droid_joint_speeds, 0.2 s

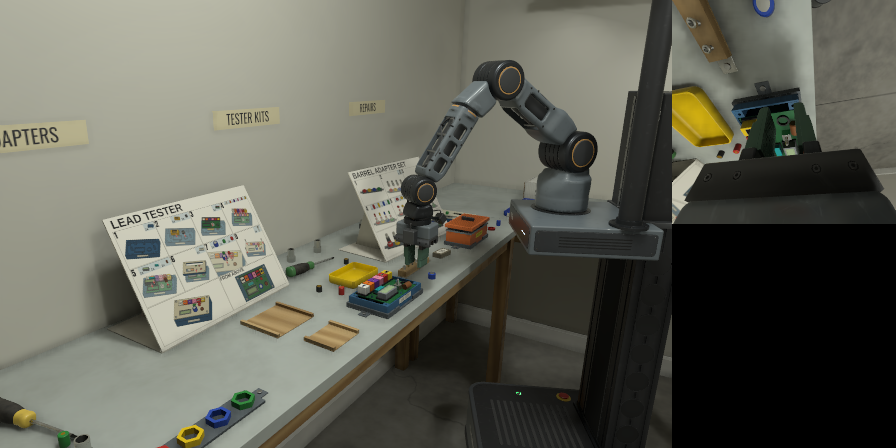R joints -29 47 101 -1 33 -33, 465 225 86, 0 -1 -100, -89 46 0, 26. Torso joints 584. Base. Camera 479 1469 540, 15 -95 -28, -99 -16 -1

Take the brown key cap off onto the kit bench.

[-0.20, 0.30, -0.51, 0.00, 0.22, 0.20, 0.73, 0.000, 0.000, 0.000, 0.00]
